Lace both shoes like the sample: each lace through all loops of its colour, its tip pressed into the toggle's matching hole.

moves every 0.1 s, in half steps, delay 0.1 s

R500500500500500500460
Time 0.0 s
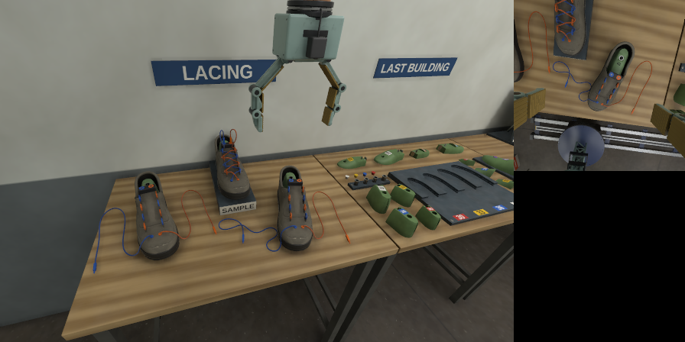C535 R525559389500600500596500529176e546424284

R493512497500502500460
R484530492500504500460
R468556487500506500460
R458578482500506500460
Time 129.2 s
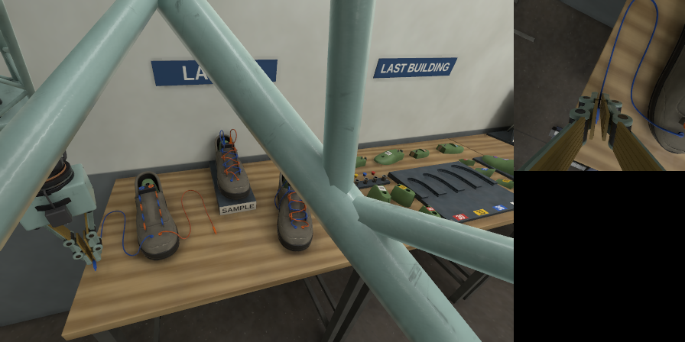C535 R400629339496600505579500562005e466461280

R560464444506438505500
R549470461502446505500
R539476474500450504500
R529476490499454506500
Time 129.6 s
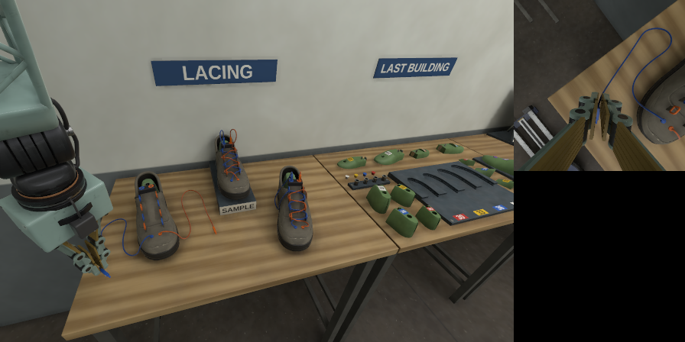C535 R412621327486599510543497590005e478444272

R521478501501458507500
R516482508501460507500
R514482513501460507500
R512480521500460509500
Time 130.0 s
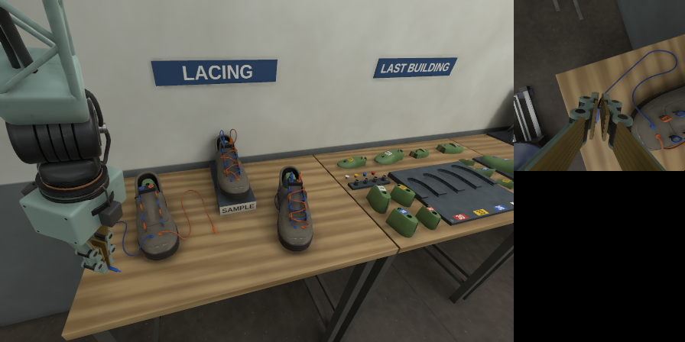C535 R418616326479598506513497599005e486439272

R509480527498460510500
R507480532498458510500
R507478541499452511500
R506476552498446513500
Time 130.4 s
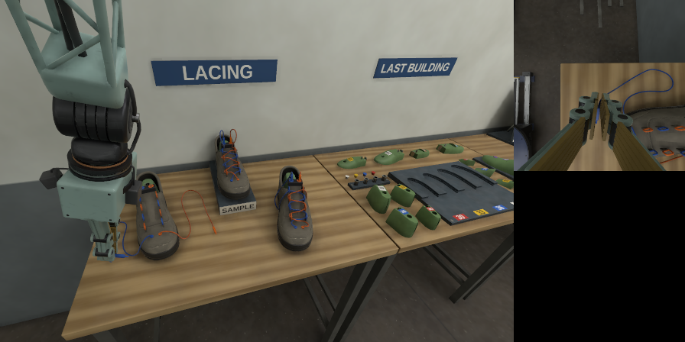C535 R420612331472596498483497598005e492438278

R509480560496442514500
R514486569493438514500
R522500566491446514500
R532516559493460510500
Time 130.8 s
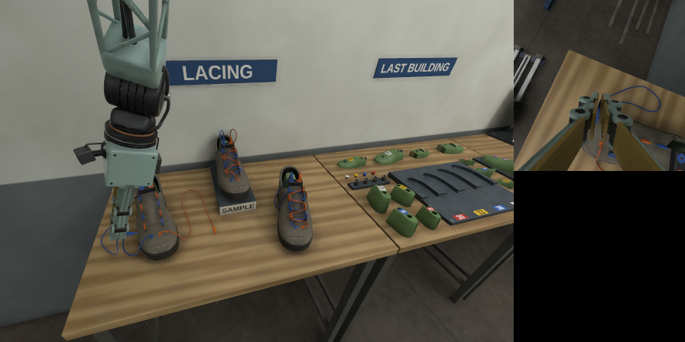C535 R422607344468593483444496582005e497445290

R533528547497474507500
R529526536500482504500
R518518522501490503500
hold
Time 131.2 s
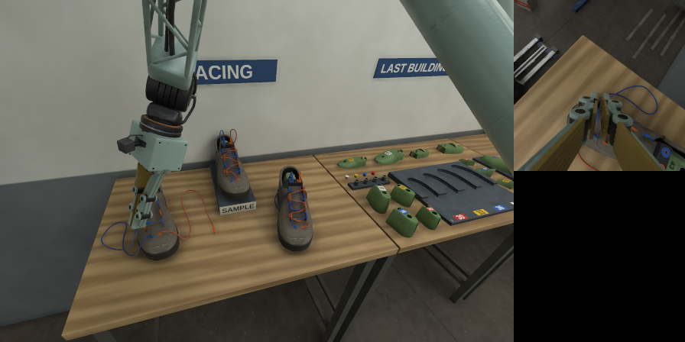C535 R428611354468590471426495567005e500455303

R502502501
hold
hold
R506508507
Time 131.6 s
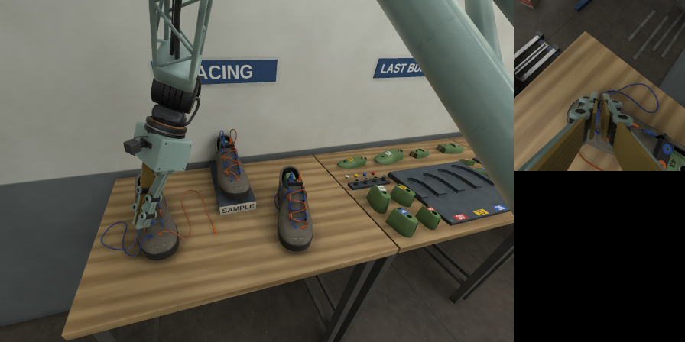C535 R429612355468590471425495566005e500456304

R509514513
R512518517500500500500
R513514515503500499500
R513514515505500498500
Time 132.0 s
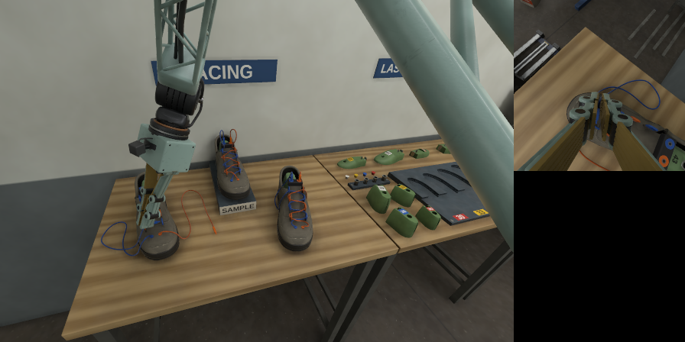C535 R431614357469590471425495566005e501458306

R514512513506500496500
R510510511509500491500
R506508507515500487500
R502508501520500481500
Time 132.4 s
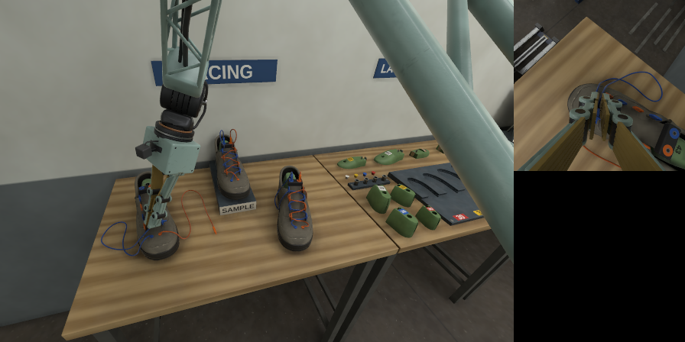C535 R434617360471592474425495566005e501458307

R499508497525500476500
R497506496526500477500
R496504498523500480500
R498500499515500487500
